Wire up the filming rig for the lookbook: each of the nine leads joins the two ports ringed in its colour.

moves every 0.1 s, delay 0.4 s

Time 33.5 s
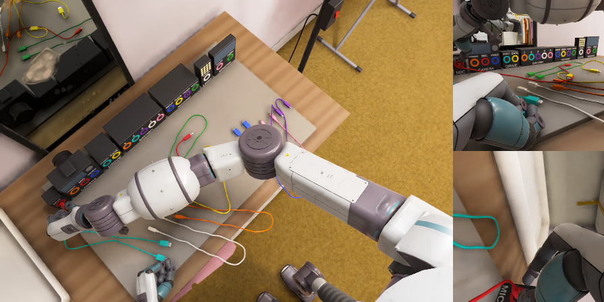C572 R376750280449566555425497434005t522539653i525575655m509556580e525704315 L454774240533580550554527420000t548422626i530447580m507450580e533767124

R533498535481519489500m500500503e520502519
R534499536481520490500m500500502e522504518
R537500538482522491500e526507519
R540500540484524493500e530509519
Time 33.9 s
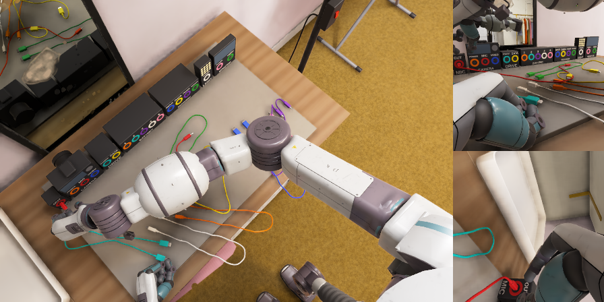C572 R388744284464578550415494448009t521537653i524578654m509554591e531703322 L454774240533580550554527420000t548422626i530447580m508450580e533767124

R543501542486525496500e535512519
R545500543489526498500e537511519
R547502543494527498500e536510517 Lm500501500
R547503542498527498500e533508515
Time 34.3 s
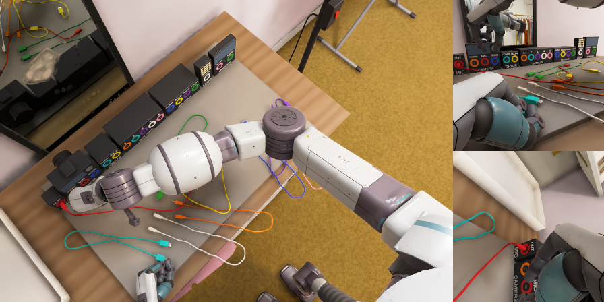C572 R406744299488593535403495478008t521537653i524578654m509554592e542706330 L454774240533580550554527420000t548422626i530447580m508450580e533767124

R546502540503527497500e528505512
R546503539507527496500e522503509
R543505537510526494500e514500507
R540508536512525492500e506498505
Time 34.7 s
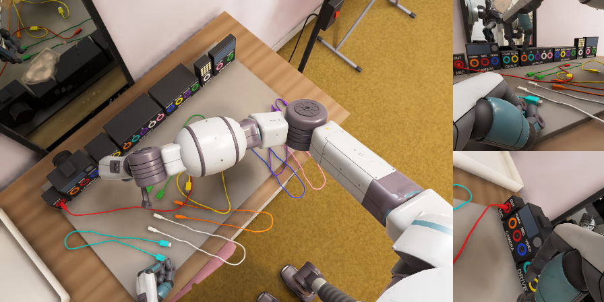C572 R427744316501596527402496517008t521537653i524578654m509554592e558711338 L454774240533580550554527420000t548422626i530447580m508450580e533766124

R537511534514524489500e498496501
R534512531515522488500e493496499
R527511526514518488500e491496498
R522511521512515490500e491498498
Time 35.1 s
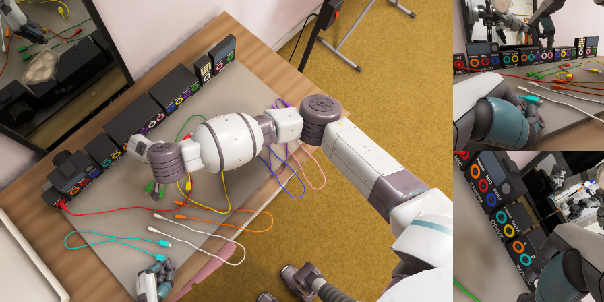C572 R447745333519592535414498552008t521537653i523578654m509554592e566711341 L454774240533580550554527420000t548422626i530447580m508450580e533767124

R515507515509511493500
R510505509506507495500
R504502505
R500502502501501498500
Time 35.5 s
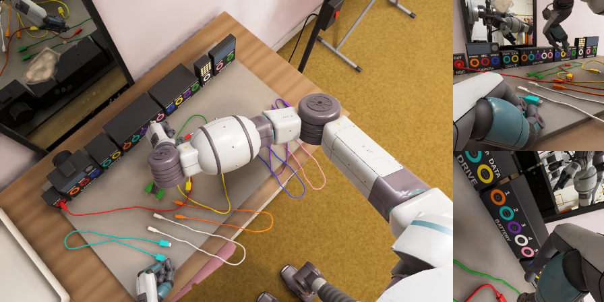C572 R461749344542580543431497573008t521537653i523578654m509554592e564710341 L454774240533580550554527420000t548422626i530447580m508450580e533767124

hold
hold
R499508500t500499500i499502500
R499516499
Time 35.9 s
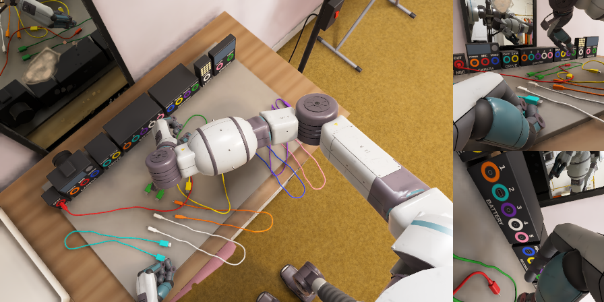C572 R464750347549576544436497577008t521537653i523578654m509554592e563710340 L454774240533580550554527420000t548422626i530447580m508450580e533767124

R498524499i500501500
R498526499
R499523499499500500500
R499519500e501504497
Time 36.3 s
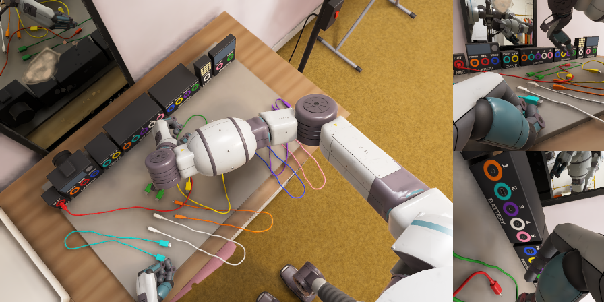C572 R464753347549575544436497577010t521537653i523580654m509554593e563711340 L454774240533580550554527420000t548422626i530447580m508450580e533767124

R499515501500500500500
R499512501
R499509500
R499504500
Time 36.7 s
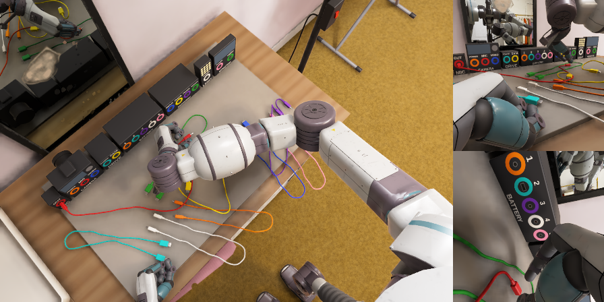C572 R464763346549576543436498577010t521536653i523580655m509554593e563715337 L454774240533580550554527420000t548422626i530447580m508450580e533767124

hold
hold
R499503500t501503500i500498500
R499502500t501504500i500497500 Lm500502500
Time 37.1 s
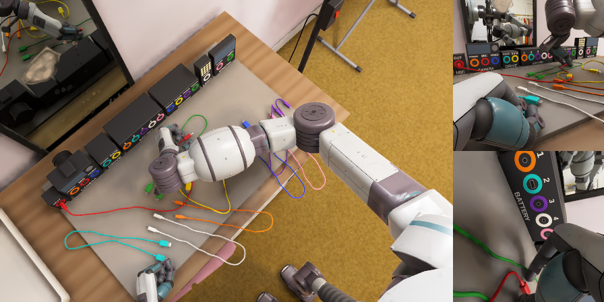C572 R464765346549575543436497577010t520536653i523580654m509554593e563716337 L454774240533580550554527420000t548422626i530447580m508450580e533766124

hold
Rt501505500i501495500
Rt501504500
Rt501504500i501494500
Rt501504500i501493500
Rt500504500i501492499
Rt500504500i501491499
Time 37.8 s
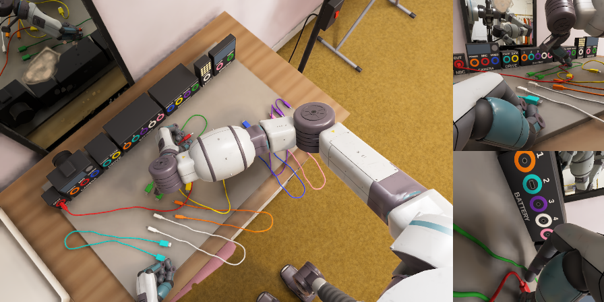C572 R464765346549575544436497577005t521540653i523578655m509554593e563716337 L454774240533580549554527420000t548422626i530447580m508450580e533766124

R500502500t500504500i502490499
R500496500t500504500i501490499
R500489500t500503499i501491497
R499481500t501513495i502486494m500500497
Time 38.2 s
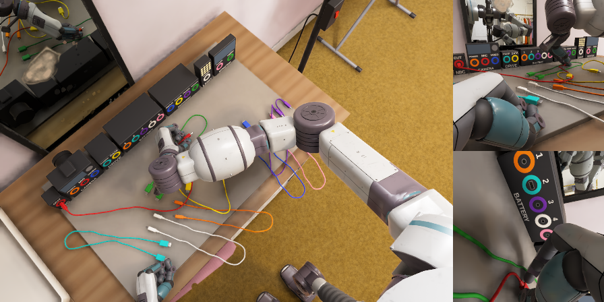C572 R463765346549575544436497577000t521545653i523576656m509554593e563716337 L454774240533580549554527420000t548422626i530447580m508450580e533766124

R499478500t502516494i503485494m500499496 Lm500501500
R500478498499500500500t502513496i502489497
R502478496498499501500m500500496e503490507
R505473490496495502500i502488496m500500496e509489511
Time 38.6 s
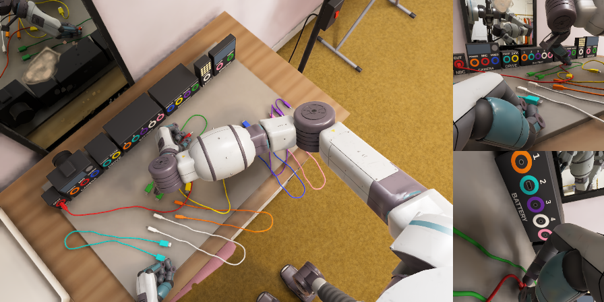C572 R464762346549576543436497577000t521544654i524571656m509554593e563714338 L454774240533580549554527420000t548422626i530447580m508451580e533766124

R508466484494492504500t502512496i502486495m500500496e515490513
R513458477492489505500m500500496e521491514
R516450472490487507500t502515495i502484495m500500496e524490514 Lm501501500
R517446470489486507500t502517494i503482494m500500496e523489513
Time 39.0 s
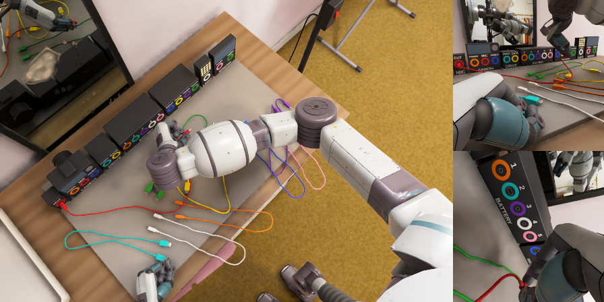C572 R465752345547577543435498576000t521546653i524572656m509554587e565710341 L454774240533580550554527420000t548422626i530447580m507450580e533766124

R516446469488486507500t502520493i503480493e519490511
R510449470489486506500t503522492i504478491m500501498e512490509
R502452471490486506500t503524491i504475490m500501498e503490506
R493456472491486505500m500502498e493490503
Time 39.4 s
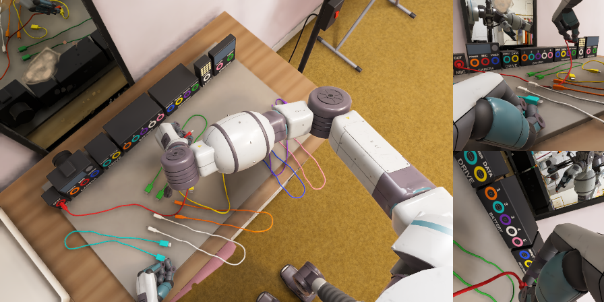C572 R470732335532586540422499563000t522546653i524572656m509554582e575706347 L454774240533580550554527420000t548422626i530447580m508450580e533766124

R485460472492485504500e485490500
R476466473493485502500i504476490e477489497 Lm500501500
R467469475495486502500
R458474476496487502500t503521492i504479492
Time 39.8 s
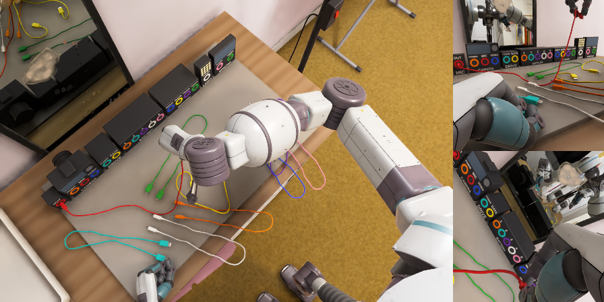C572 R473711321515594532411498545000t521546653i524571656m509555579e577702350 L454774240533580550554527420000t548422626i530447580m508450580e533767124

R451478477497486501500t503522491i504478491
R444481477499486501500t504524491i505476491
R441482478500487501500
R440484478500487501500i503476490
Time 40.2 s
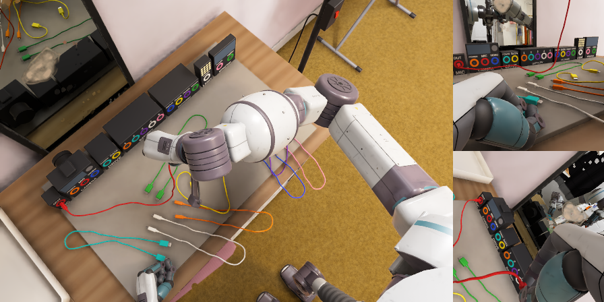C572 R461696310505596526403498525000t521546653i524571655m509556578e564696347 L454774240533580550554527420000t548422626i530447580m508450580e533766124

R440484479500486501500e459480480
R443489480501486501500t508521492i497476489e464481480
R448495481501486501500
R455503483502486502500t505515494
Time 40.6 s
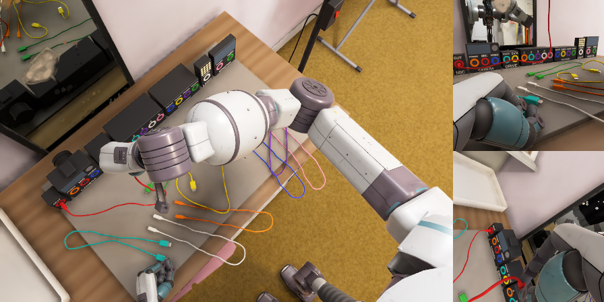C572 R438687300499597525400498505000t520548652i532570656m509556578e544689339 L454774240533580550554527420000t548422626i530447580m508450580e533766124

R460511487504487503500
R467520489505487504500t501495503i492504502m500498514
R474528491505487504500t501497503i492503502
R481537494506487505500i493501501
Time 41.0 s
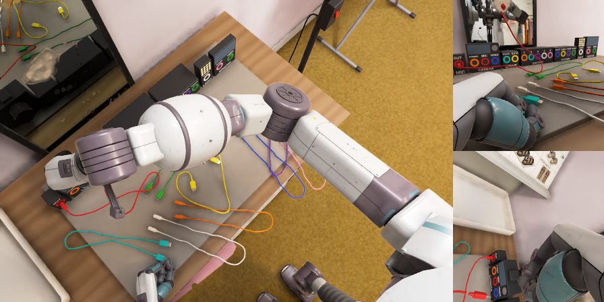C572 R415683291494597525401498484000t521554650i533563653m509556578e530682330 L454774240533580550554527420000t548422626i530447580m508450580e533766124

R487545496507487505500t502506498i499492497m500501503
R494554499509487506500t502504499i500495499m500500496e517529504
R498541501507491504500e515521505
R500519501e508510503
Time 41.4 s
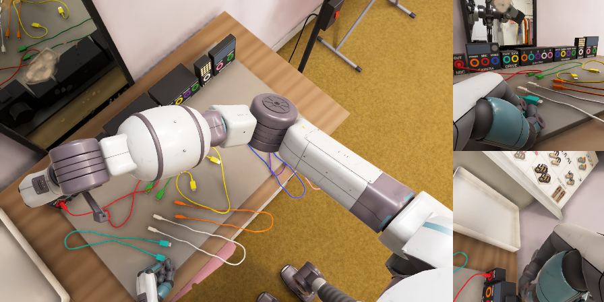C572 R401691287485594530406496466000t520550653i526567656m509554591e527687326 L454774240533580550554527420000t548422626i530447580m508450580e533766124

Rt502503499i501497499m500500497
Rt502502500i501499500m500501500
Rt502502499m500500502
R499501500t501502499i499501500m500500504 L499501500500500500500
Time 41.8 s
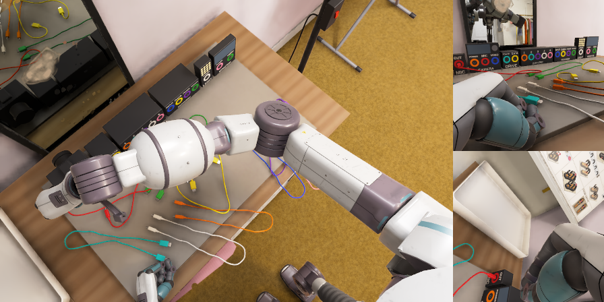C572 R399708286474589537413495451000t520550653i525566655m509554588e531695327 L454774240533580550554527420000t548422626i530447580m508450580e533767124

Ri499500500m500500504
R499500500t501504499i500498499
Rm500500501 Lm500499501
Rt502506499i501497499m500500498
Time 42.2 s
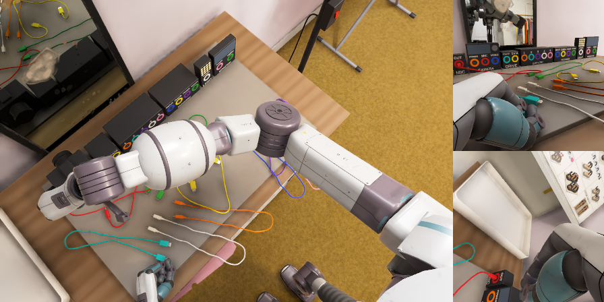C572 R399709286474589537413495451000t520549654i526565655m509554589e531695327 L454774240533581549554527420000t548422626i530447580m508450580e533766123

R500502500t502505499m500500497
R500507499501500501500t502499499i500501500m500500498 L500504500
R501514497503499501500t501490500i499510501m500500502 L500506500
R503524496505498502500t501484500i498516500m500500504 L500509500
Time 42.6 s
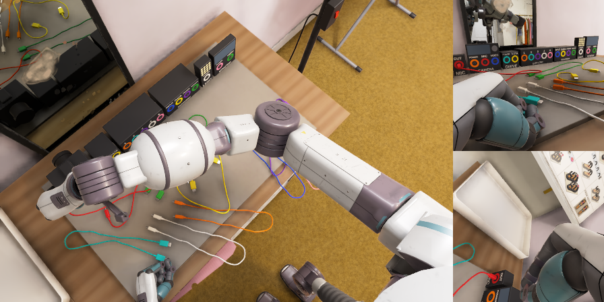C572 R399708286474589537413495451000t520550653i525566655m509554592e531695327 L454773240532581549554527420000t548422626i530447580m508451580e533767123

R503532494506498503500t500485500 L500511500
R504543493508498504500t500491500
R505550491509498504500t500497500
R506554490510497505500e515528496
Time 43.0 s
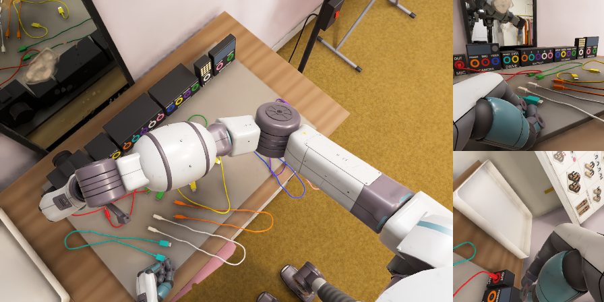C572 R399712285473588539413495450000t521546653i525571656m509554590e533698327 L454774240532581550554528420000t548422626i530447580m508450580e534766123

R505552490510497505500i499499499e515527495
R505545492508497505500t500501500e514525494 Lm500501501
R504536493506498504500e512521494
R502525496505499503500
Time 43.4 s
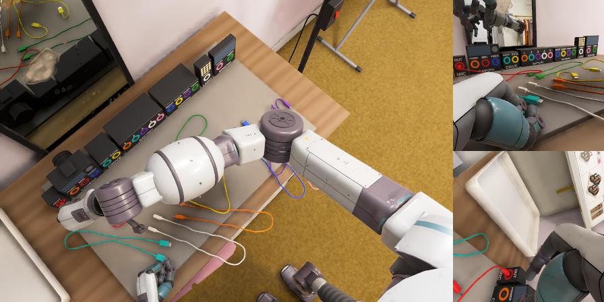C572 R402730282466581548415496447014t521534653i524582655m509554593e539709325 L454774239531581550553528420000t548422626i530447580m508449580e534766123

R501517497503499502500
R500509499 Lm499502501
hold
hold
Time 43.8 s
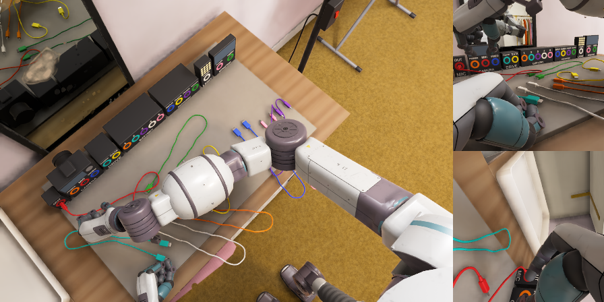C572 R404747279459572556417497444012t521535653i523581654m509554593e543718323 L454774239531581549553528420000t548421626i530447580m508449580e534766123

hold
hold
R498507500t500501500
R497515500500500499500t500502500i500498500
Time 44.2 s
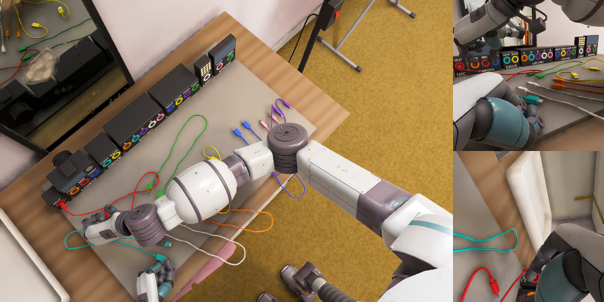C572 R404750279458571557418497443012t521535653i523581654m509554593e544720322 L454774240531582549554528420000t548421626i530447580m507450580e534766123

R497523500t501509498i501491498m500500497
R497525500t501500500i500501500m499500500 Lm500501501
R498524500t501507499i501494499m500500498
R499519499t499496501i499504501m500500502
R499515500t499497501m500500501
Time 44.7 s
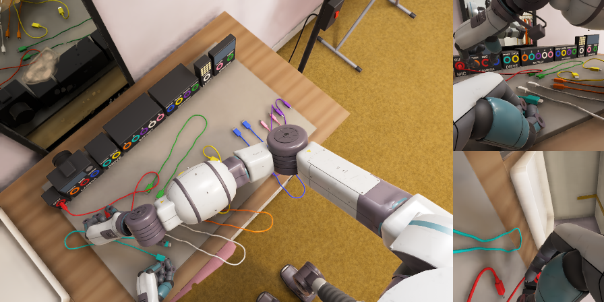C572 R404755279458571557418497443008t521537653i523578654m509554592e545722321 L454774240531582549554528420000t548421626i530447580m507450580e534766123

R499514500e501503499
R499509500
hold
R499503501
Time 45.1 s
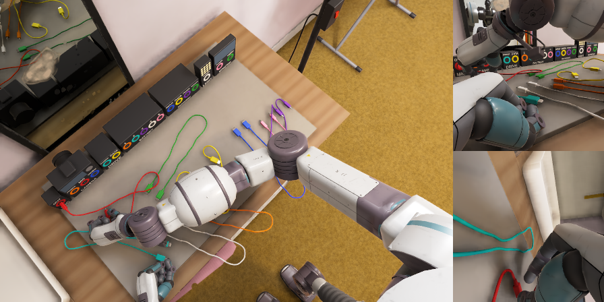C572 R404764278458571557418497443007t521538653i523578654m509554593e546726318 L454774240531582549553528420000t548421626i530447580m508450580e534766123

Rt501499500i500502501
Rt501502500i500500501 Lm500501502
Rt501505500i500497500
R499502501i501495500
Rt501505500i501494500
Rt501505500
Rt500504500i501492499
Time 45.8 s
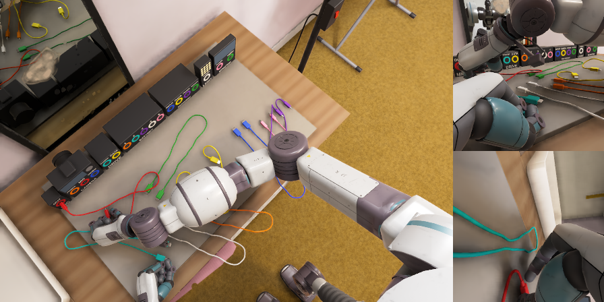C572 R404765278458571557418497443009t521537653i523579655m508554593e546726318 L454774240531582549553528420000t548421626i530447580m508450580e533766123

Rt500504500i501492499
Rt500499500i501492499
Rt500501500i501496499
Rt501509497i502488496m500500498 Lm499501501
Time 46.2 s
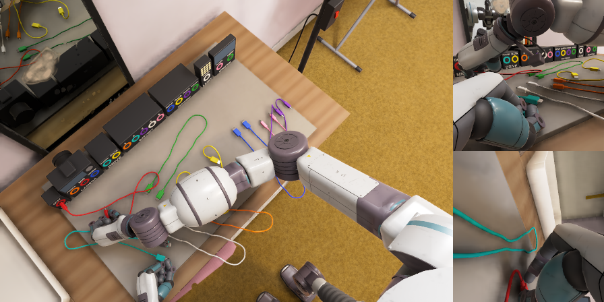C572 R404765278458571557418497443002t522543653i523576656m508554593e546726319 L454774239531582549553528420000t548421626i530447580m508450580e533766123

Rt502519494i504481493m500499496
Rt502523491i504475490
R499503501m500500496
Rt503522492m500500496
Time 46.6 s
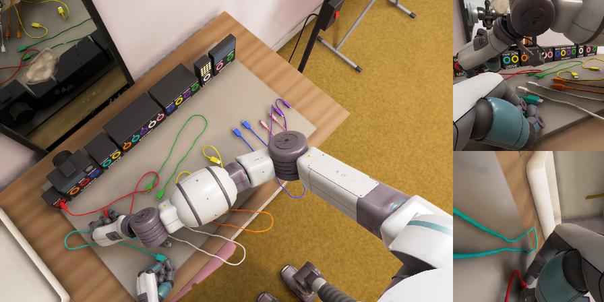C572 R404765278458571557418497443000t521544653i524574656m508554593e546726319 L454774239531582549553528420000t548421626i530447580m508450580e533766123

Rt503521492m500500496
R501501497m500500496
R504498493m500500496
R506498486
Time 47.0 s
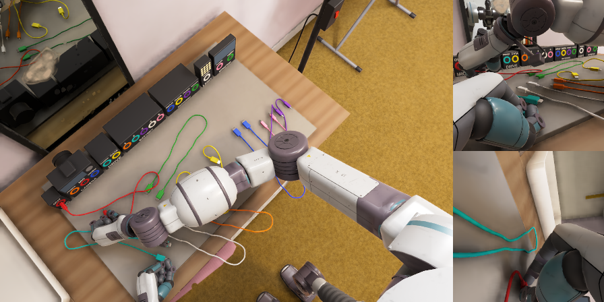C572 R404765278458571557418497443000t521547652i524572655m508554588e546726318 L454774240531582549554528420000t548421626i530447580m507450580e533766123

R507498483t502515495i503482494m500500496
R507495483t502509497i502488496
R505489487m500501497
R502482493 Lm500501502
